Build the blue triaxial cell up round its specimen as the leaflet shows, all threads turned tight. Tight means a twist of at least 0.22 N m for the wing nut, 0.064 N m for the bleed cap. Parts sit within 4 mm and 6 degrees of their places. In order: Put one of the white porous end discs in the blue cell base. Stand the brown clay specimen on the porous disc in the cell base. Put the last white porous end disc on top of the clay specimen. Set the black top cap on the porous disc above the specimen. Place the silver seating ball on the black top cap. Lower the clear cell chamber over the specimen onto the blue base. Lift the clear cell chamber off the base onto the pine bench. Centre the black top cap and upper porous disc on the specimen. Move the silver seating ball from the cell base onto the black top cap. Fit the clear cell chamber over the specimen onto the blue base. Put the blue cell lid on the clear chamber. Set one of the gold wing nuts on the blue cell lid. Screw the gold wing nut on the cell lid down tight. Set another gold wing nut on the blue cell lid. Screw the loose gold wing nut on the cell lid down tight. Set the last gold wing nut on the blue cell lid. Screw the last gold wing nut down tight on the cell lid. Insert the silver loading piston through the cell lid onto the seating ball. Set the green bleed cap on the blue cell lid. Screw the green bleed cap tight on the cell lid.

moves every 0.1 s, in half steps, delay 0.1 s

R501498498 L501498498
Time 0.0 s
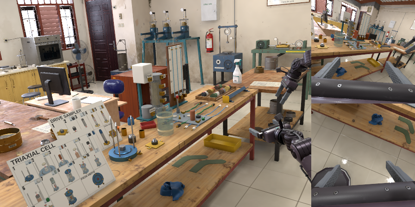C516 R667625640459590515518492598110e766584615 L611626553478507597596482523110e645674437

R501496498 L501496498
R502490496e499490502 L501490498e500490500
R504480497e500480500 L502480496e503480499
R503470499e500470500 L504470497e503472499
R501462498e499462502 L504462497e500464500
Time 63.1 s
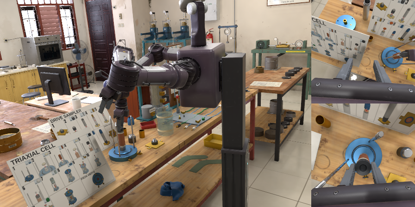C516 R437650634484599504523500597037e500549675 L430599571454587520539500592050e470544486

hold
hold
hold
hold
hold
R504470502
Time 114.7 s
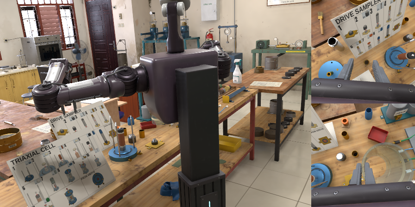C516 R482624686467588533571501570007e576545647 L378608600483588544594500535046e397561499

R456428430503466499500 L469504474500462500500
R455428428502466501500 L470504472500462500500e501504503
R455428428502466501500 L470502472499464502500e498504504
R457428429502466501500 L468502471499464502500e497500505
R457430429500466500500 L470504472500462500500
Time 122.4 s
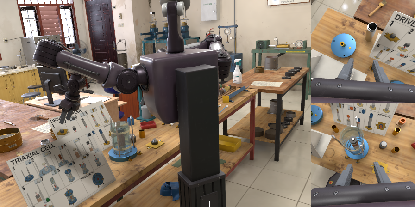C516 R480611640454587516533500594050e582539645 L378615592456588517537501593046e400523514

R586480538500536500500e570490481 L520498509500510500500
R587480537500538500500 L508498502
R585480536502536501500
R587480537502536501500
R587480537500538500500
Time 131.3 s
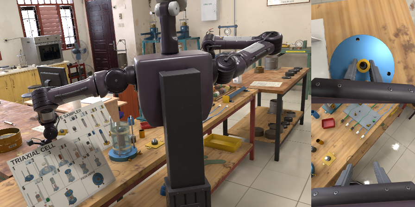C516 R560598646494586550599500512050e632538582 L339668568462589473443500582027e382557530

L551386535499522502500
L551392532499524502500
L546394532501522503500
L544394531501522503500
L548396533501524503500
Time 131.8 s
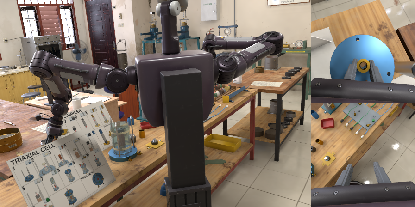C516 R561598646494587550599500512050e632538583 L353641577457589481460500592027e387529533

L550394534501524503500
L550392537501522503500e529446493
L550392537501522503500e534442496
L550394537501524503500e546432500
L554402539501526503500e550432505
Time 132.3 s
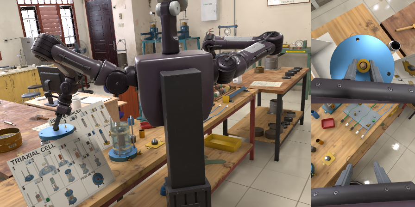C516 R561599646494587550599500512050e632537583 L368613587455589491484501599027e396513530

L560412544503528504500e543448505
L571438550503532504500e528470511
L579464555504536502500
L583480557502538501500e503498531
L583482557502538501500e506496540
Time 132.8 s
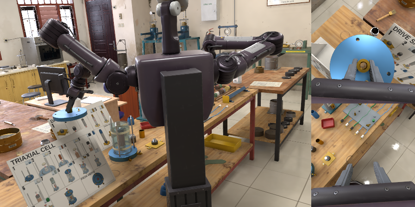C516 R561598646494586550599500512050e632537583 L385602599454588505511500599027e402506534

L584488555502538501500e515490547
L585492553502538501500e511494550
L586496554502538501500e501508556
L586500554502538501500e501512560
L585504553502536501500e504514564
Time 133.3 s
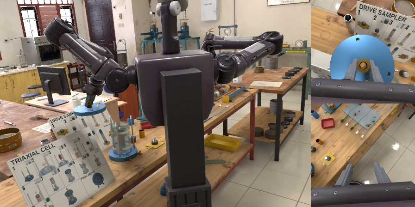C516 R561599646494586550599500512050e632537583 L410604617459588522549501587027e403506547

L585506553503536499500e508516564
L585508553503538499500e510520565
L584510551502536501500e511524568
L577522547502534501500e507538570
L567536539503528499500e507542566
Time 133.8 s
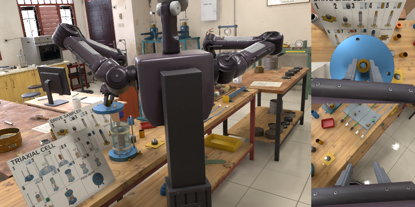C516 R561599646494586550599500512050e632537583 L430609631468588534574501567027e404513565

L539544521501516498500e511534551
L513540505
L500520496502502501500
hold
hold
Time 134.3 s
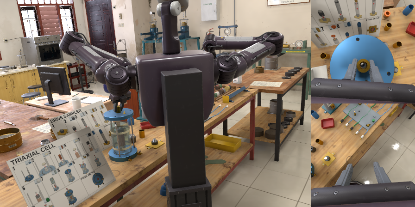C516 R561599647494586550599500512050e632537583 L437621635472588538581500559027e405519573

hold
hold
hold
L501490498
L500490500
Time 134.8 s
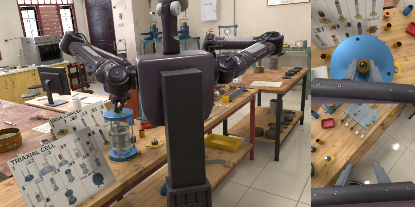C516 R561599647494586550599500512050e632537583 L437621635472588538581500559027e405518573

hold
hold
hold
L501492494
L500498496
L500502496
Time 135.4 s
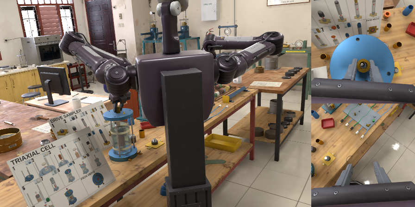C516 R561599646494586550599500512050e632537583 L436621636472588538581500559027e405519573

L500502496
L503500495
L503500495
L502500496
L500500496
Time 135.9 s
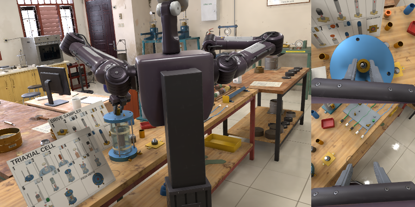C516 R561599646494586550599500512050e632537583 L437624635473588538581500559027e405520575

L500504496
L500504496
L502502496
L502500496
L500500496
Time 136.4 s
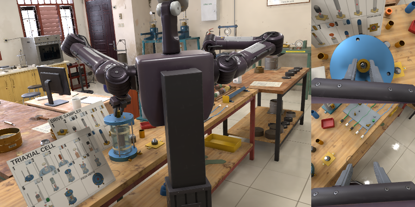C516 R561599647494586550599500512050e632537583 L437628635472588538581500559027e406521576

L500500496
L500502496
L501502498
L501502498
L499506497
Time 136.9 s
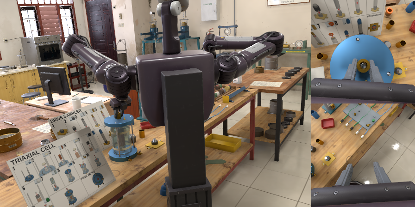C516 R561599646494586550599500512050e632537583 L437630635472588538581500559027e407522578

L499506497
L500502496
L500500496
L498506499502500501519
L498506499500500500500
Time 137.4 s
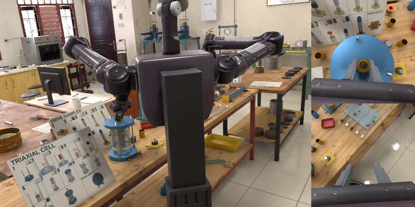C516 R561598646494586550599500512050e632537583 L436633635472588538581500559027e407524579

L500500500
hold
hold
hold
hold
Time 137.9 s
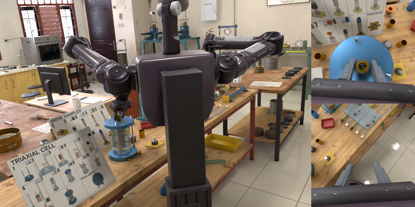C516 R561599647494587550599500512050e632537583 L436633636472588538581500559046e407524580

hold
R498496495500500500482 L499472493500500500460
L498444495500502500460
Re497490501 L500420496500506500460
L504410493500512500500
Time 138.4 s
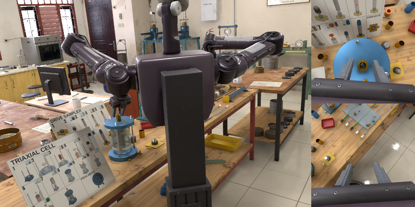C516 R561599646494587550599500512050e632537583 L437622635473588538582500557046e405519573

L505420491502520501500
R499498497 L506438489502528501512
L506450489502534501500e466508445
L507458488502534501500e465518447
L507462488503534499500e469520449
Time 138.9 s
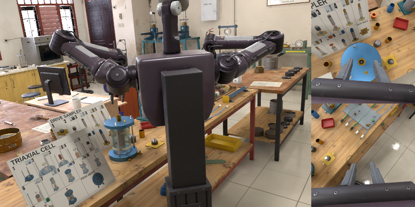C516 R561598646494587550599500512032e632536582 L438605633484587546594500533050e397517557

L508462489503532499500e471520452
L508468490502526501500
L505480491502518501500
L502488496502510501500
hold
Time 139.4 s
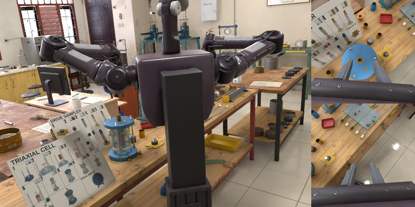C516 R561598646494587550599500512032e632536583 L440599631494586550599500512050e392522547

hold
hold
hold
hold
R499496497 L498498495
R497496496
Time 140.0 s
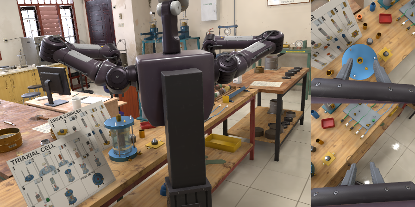C516 R561598646494587550599500512032e632536583 L440598631494587550599500512050e391522547

hold
L499500497
hold
hold
B501499501
B502494505
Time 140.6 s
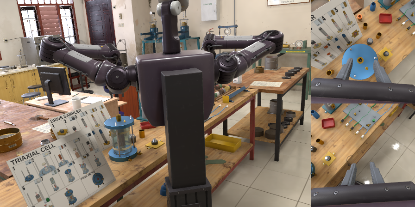C516 R560598646494587550599500512032e632536583 L439599631494587550599500512050e391522547

R501500498 B505487511
B508480517
B511474521
B514467526
B517462531
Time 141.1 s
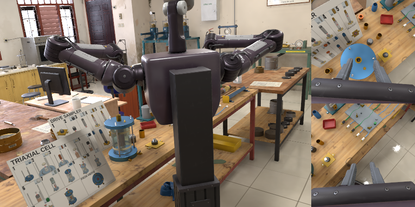C516 R563598655490587549598500519032e639536597 L443599632490587549598500519050e402522545

B519457536
B521453539
B523449542
B524445546
B526442549
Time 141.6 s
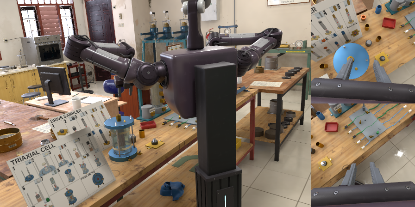C516 R566598677483587547594500534032e650536632 L452599636483587547594500534050e424522543

B527440550
B528438551
B528438552
B529438552
B528438552
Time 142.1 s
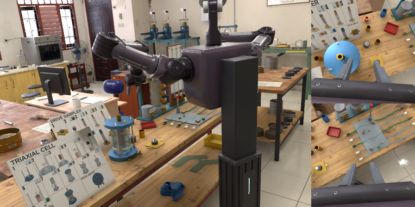C516 R566598706474587543585500552032e657536678 L462599642474587543585500552050e453522546

B528439551
B527441549
B525444547
B523448544
B522451541
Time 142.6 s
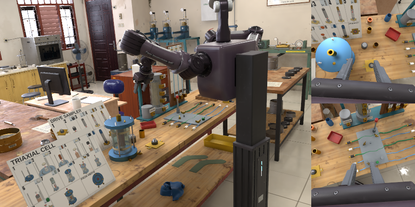C516 R561598732466587537574500567032e655536721 L470598651466587537574501567050e479522554

B520456536
B517461532
B514466528
B512471524
B509478518
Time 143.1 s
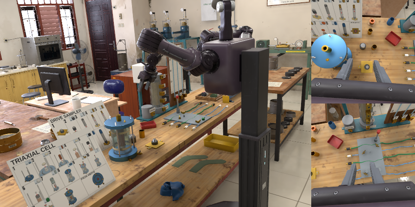C516 R554598748462587533566500575032e650536748 L474599656462587533566501575050e494522561

B506485513
B503492507
hold
hold
hold
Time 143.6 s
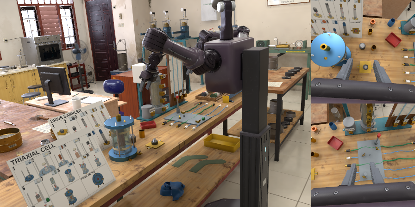C516 R553598751461587532564500577032e648536754 L475599657461587532564500577050e498522563

hold
hold
R499522513500496500500
R494546527498492499500
R493566537498488499500
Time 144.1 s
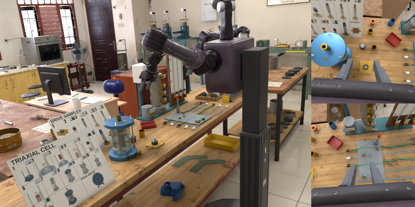C516 R552603754461587530562500579032e649539754 L475599657461587532564500577050e498522563

R491578545499484497500
R491584550499484497500
R489582549498484499500
R490582547498484499500e490516506
R490584547499484497500e482516508
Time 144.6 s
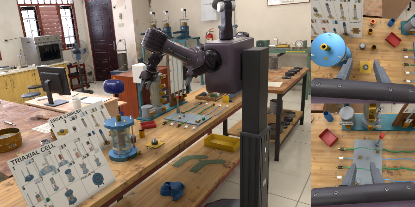C516 R549626767460589523549500587032e649547756 L475599657461587532564500577050e498522563

R490582547499484497500e474526511
R490582547499484497500
R489582549498484499500
R487582548498484499500e457530513
R488584546501484498500e452536512
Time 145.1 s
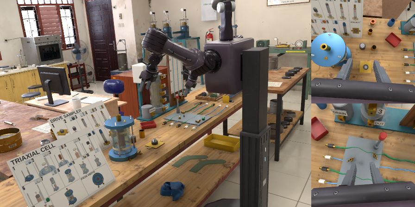C516 R546650781459590515536500593032e640554759 L475598657461586532564500577050e498522563

R488584546501484498500e443534508
R489582549499484497500e438534505
R488578546499484497500e430534503
R490562535500486500500e441530499
R494544524500490500500e459526496
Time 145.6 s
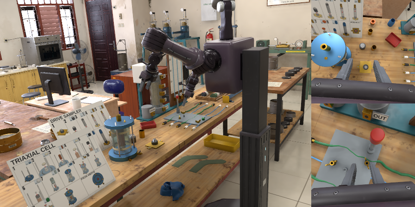C516 R542672794460591509522500598032e625562760 L475599657461587532564500577050e498522563

R497520510e476522498
Re489508499
hold
R501498498
R500502500
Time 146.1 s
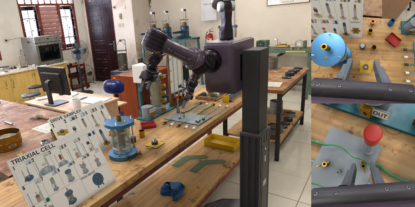C516 R542675796460591508520500598032e623565760 L475599657461587532564500577050e498522563

R501516498
R499530497500498500500
R501538498
R501536498500498500500
R502530496
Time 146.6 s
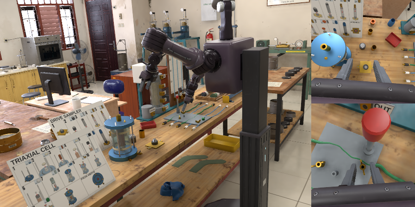C516 R542683796460591507519500598032e619570759 L475599657461587532564500577050e498522563

R502520496
R501508498
R501502498
hold
R501498498502500501468
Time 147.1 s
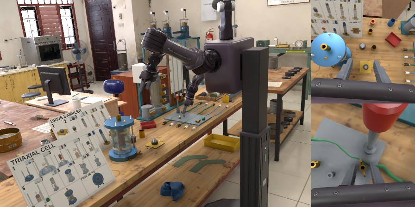C516 R542686796460591507518500598032e618572758 L475599657461587532564500577050e498522563

hold
hold
hold
hold
hold
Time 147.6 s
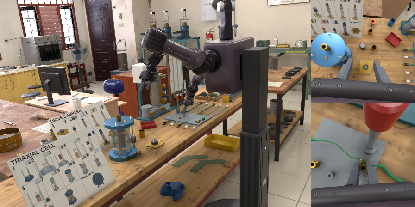C516 R542686796460591508518500598016e618572758 L475599657461587532564500577050e498522563

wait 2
R500468496
R495436488
R481418472500502500500
R467416452498504499500
R457422437498506499500
